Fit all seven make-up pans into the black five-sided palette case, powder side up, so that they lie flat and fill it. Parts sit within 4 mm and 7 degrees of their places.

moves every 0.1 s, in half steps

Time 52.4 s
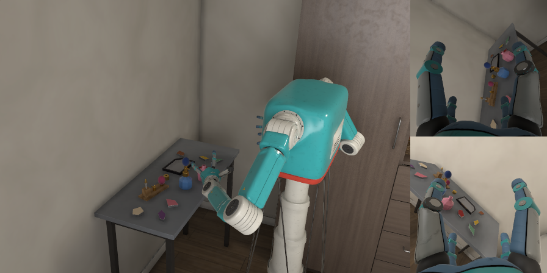C524 R575704729400507505506513599126t500427623i572500623m500572623r428500623e680695675 L508702618493506600596528505126t500573623i573500623m500427623r427500623e531676498

R500498500 L500498500
R499498498
R492496496498498501500
R483492491497492502500
R472490486496488501500e485512519
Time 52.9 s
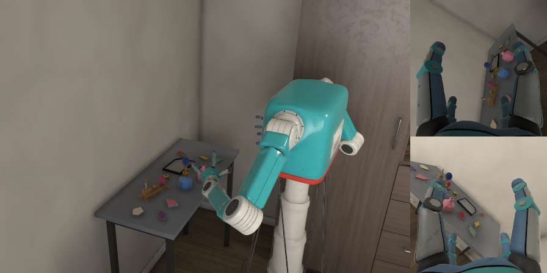C524 R573703727400506502503514599126t500427623i572500623m500572623r428500623e679696676 L508702618493506600596528505126t500573623i573500623m500427623r427500623e531676499

R461488482494484502500e475516524
R449484473492480503500e470518533
R443482465490474503500e463518541
R438478462489470499500e457520548
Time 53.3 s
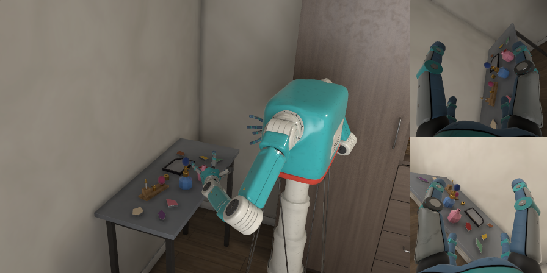C524 R563701722401504487488520597126t500427623i572500623m500572623r428500623e672700683 L508702618493506600596528505126t500573623i573500623m500427623r427500623e531676499

R434476457490468497500e449520555
R431474452491466494500e442518559
R430472448493464490500e434514566
R433470446495462486500e427508569
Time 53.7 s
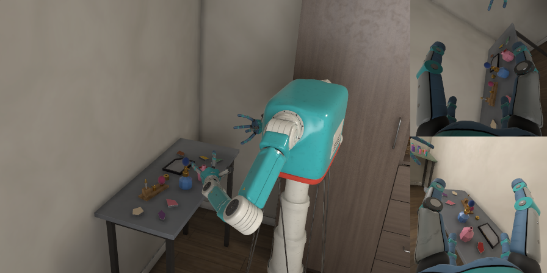C524 R548695711408506462465528589126t500427623i572500623m500572623r428500623e660704696 L508702618493506600596527505126t500573623i573500623m500427623r427500623e531676499

R436470446497462482500e421502571
R440472448501464479500e415494573
R443472453505468474500e412486573
R448474459510472470500e409478572
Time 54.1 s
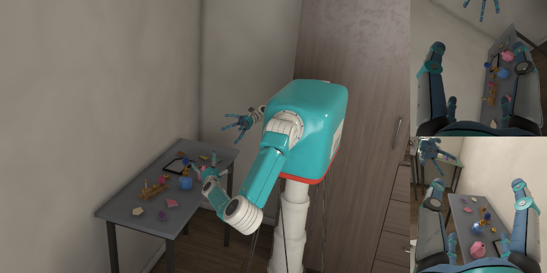C524 R535690699423520439447535577126t500427623i572500623m500572623r428500623e641703712 L508702618493507600596527505126t500573623i573500623m500427623r427500623e531676499

R452476467516478468500e407468569
R455476477519484465500
R457474487523492465500
R460472498527498467500
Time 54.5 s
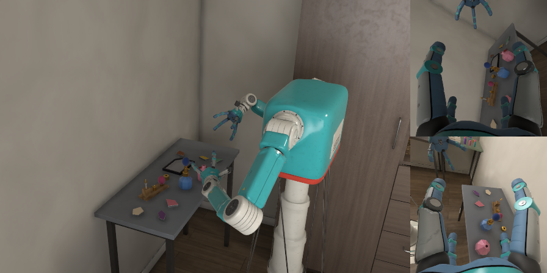C524 R525686694440547435447538576126t500427623i572500623m500572623r428500623e621694727 L508702618493507600596527505126t500573623i573500623m500427623r427500623e531676499

R463468508530506467500
R466464518530514470500e421428548
R468458527531520474500e430422544
R470452533531524478500e437420536
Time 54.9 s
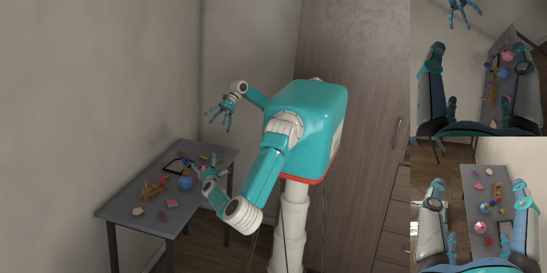C524 R517680698449573453463530588126t500427623i572500623m500572623r428500623e604679737 L508702618493507600596527505126t500573623i573500623m500427623r427500623e531676498

R471448538531528484500e443420528
R475444539529532488500e454424525
R478440540527534492500e457426520
R482440539524534495500e464430515
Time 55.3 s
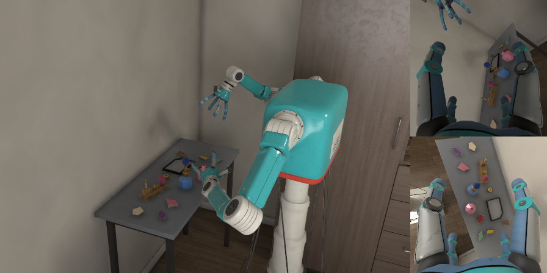C524 R511669707450585483487512598126t500427623i572500623m500572623r428500623e593661743 L508702618493507600596527505126t500573623i573500623m500427623r427500623e531676499

R486440538522532499500e474436512
R490442533518528501500e479442509
R493448528515526503500e481448505
R495454524512522503500e488462504
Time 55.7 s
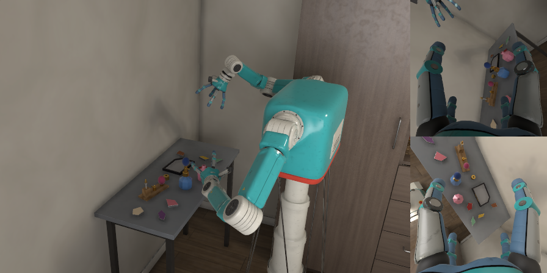C524 R509657715449586506509498600126t500427623i572500623m500572623r428500623e588648745 L508702618493507600596527505126t500573623i573500623m500427623r427500623e531676499

R497462520511518504500e492470503
R500472513508514504500e494476502
R500482507504508502500e496484501
R501490502
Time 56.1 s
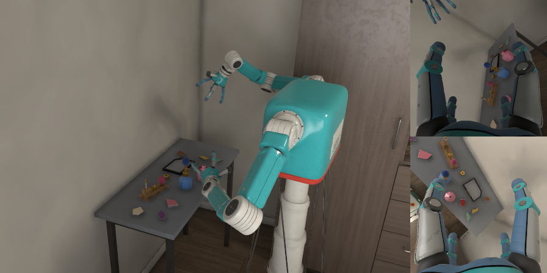C524 R508651719448584517520493598126t500427623i572500623m500572623r428500623e586643745 L508702618493507600596527505126t500573623i573500623m500427623r427500623e531676499

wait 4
R502496499
hold
R503496498
hold
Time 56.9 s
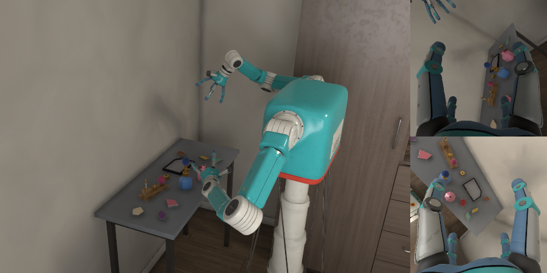C524 R508651719448584517520493598126t500427623i572500623m500572623r428500623e586643745 L508702618493507600596527505126t500573623i573500623m500427623r427500623e531676498

R502496499
hold
B500500504
B500500513
B500500527
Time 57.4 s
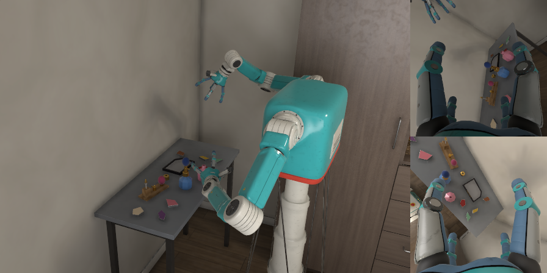C524 R507651718448584516519493598126t500427623i572500623m500572623r428500623e585642745 L508702617492507599596527506126t500573623i573500623m500427623r427500623e532676498

R502496496 B500501540
L502498496 B500502550
R497500500 B500503559
R497500500 B500504567
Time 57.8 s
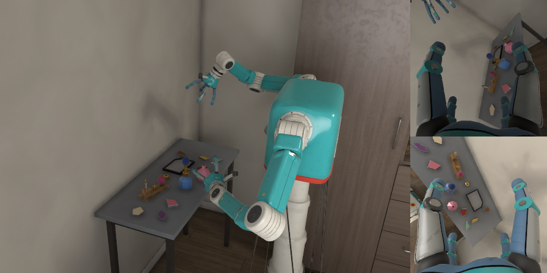C524 R497650707446584510508493599126t500427623i572500623m500572623r428500623e567643743 L509702607481507598595528517126t500573623i573500623m500427623r427500623e550676490

L502498499 B500506572
B500508574
R499498498 B501510576
B501512575
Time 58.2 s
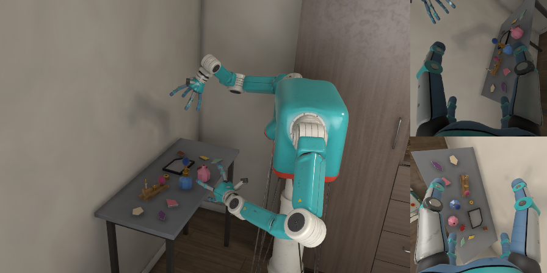C524 R477650680446584497483493598126t500427623i572500623m500572623r428500623e540642733 L514702586457507590588528539126t500573623i573500623m500427623r427500623e579676483

B500514570
B501516564
B502519561
B502520552
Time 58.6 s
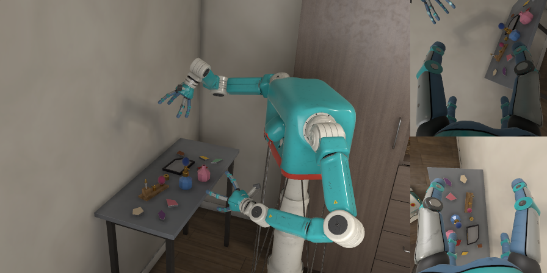C524 R467650656447584486464493593126t500427623i572500623m500572623r428500623e518642720 L522702571440507580578528556126t500573623i573500623m500427623r427500623e606676483

R500498500 B503521540
B504523530
B503524513
R498498501 L497498500 B505525500
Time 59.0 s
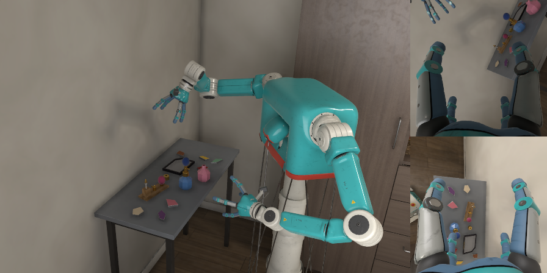C524 R463651643449584481455493589126t500427623i572500623m500572623r428500623e508642712 L525702564433507574572527563126t500573623i573500623m500427623r427500623e618676485

R504496505 B513525499
B527525490
L492500499 B540524481
B550523479
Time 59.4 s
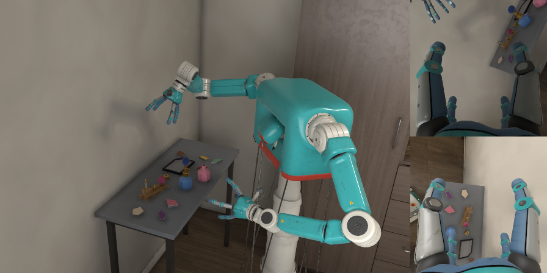C524 R456650637449584479452493587126t500427623i572500623m500572623r428500623e494642707 L521701560430506571570528566126t500573623i573500623m500427623r427500623e612676483

B557522478
R504496502 B560521478
B559520478
B555519478
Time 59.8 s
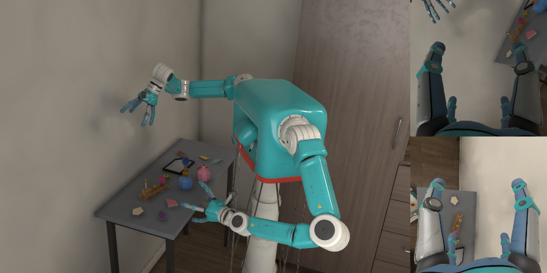C524 R429650631450584479452493587126t500427623i572500623m500572623r428500623e470642702 L494702554430506571570527566126t500573623i573500623m500427623r427500623e589676478

B547518477
B535518477
B521518477
B509518472
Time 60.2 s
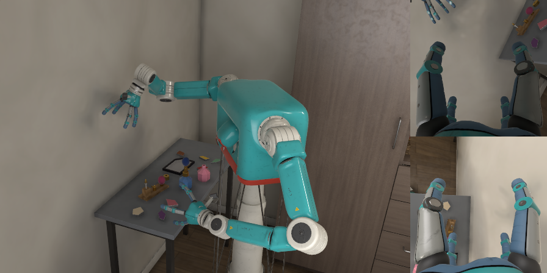C524 R414651628450584479452493587126t500427623i572500623m500572623r428500623e457642699 L479702551431507572570527566126t500573623i573500623m500427623r427500623e575676475

B503517462
R502498503 B502516459
B502515452
L496498501 B502514443
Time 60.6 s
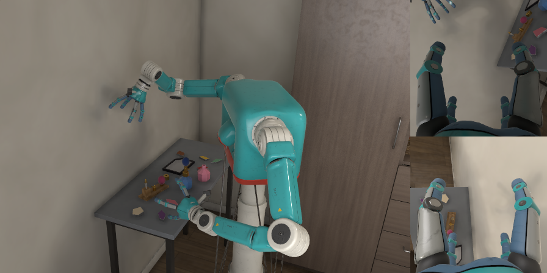C524 R419651645448584486464493593126t500427623i572500623m500572623r428500623e470643710 L473702560440507580578527556126t500573623i573500623m500427623r427500623e557676473

B502513447
R503496500 B502511460
B502509476
hold
